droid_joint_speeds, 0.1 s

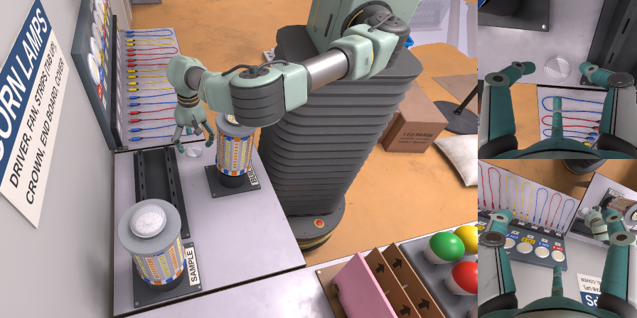R joints 128 4 -102 54 -103 134 92, 522 -22 1239, 0 0 -100, 0 100 0, 142, tips 0 -82 147, 71 41 147, -71 41 147. L joints 89 36 -108 99 -119 87 84, 495 190 819, -2 2 -100, 70 72 0, 78, tips 0 47 147, 41 -23 147, -41 -24 147. Torso joints 339. Base. Camera 450 822 1449, -11 -66 -75, -99 9 7

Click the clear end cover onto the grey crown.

[0.00, 0.00, 0.00, 0.00, 0.00, 0.00, 0.00, 0.00, 0.000, 0.000, 0.000, 0.000, 0.000, 0.000, 0.000, 0.000, 0.000, -0.06, -0.02, -0.01, -0.05, -0.02, -0.04, 0.00, 0.45, 0.000, 0.000, 0.000, 0.000, 0.000, 0.000, 0.000, 0.000, 0.000, 0.000, 0.000, 0.000, 0.00]
